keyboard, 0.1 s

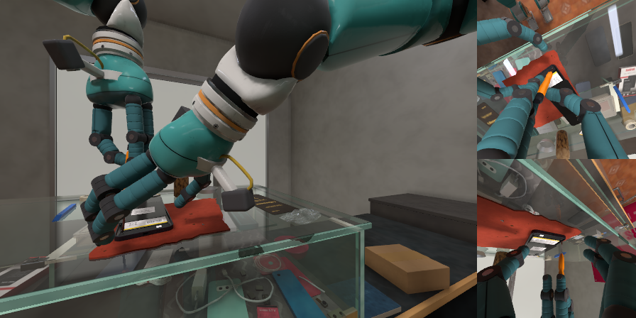R -115 66 209, -63 69 34, -47 0 -88, 85, tips 0 -52 145, 12 51 147, -12 51 147. L -171 9 234, 2 100 1, -99 2 12, 5, tips 0 -8 134, 12 -28 157, -12 -33 158. Base. Head -22 0. Camera 113, 0 0 100, 100 0 0

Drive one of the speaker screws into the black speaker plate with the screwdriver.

L> f1 x5
